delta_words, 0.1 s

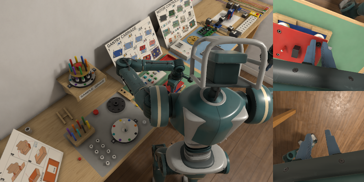R 809 972 956, -1 100 0, 96 1 -27, 30. L 228 1034 834, 0 100 1, -61 1 -79, 14. Base. Camera 1946, 0 78 62, 100 0 0

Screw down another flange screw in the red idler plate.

R right 0 L right 0 ccw 14 close 14 B500500500
